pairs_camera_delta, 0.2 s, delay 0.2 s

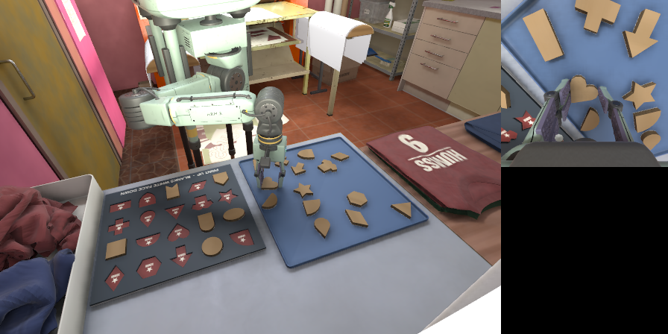R 60 40 770, 6 76 65, 97 10 -21, 47. Base. Camera 558, -5 -76 -65

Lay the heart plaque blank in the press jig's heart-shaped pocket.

position x=-1 y=-9 z=-8 grip=-7 | base forward=+0 left=+0 turn_left=+0.0
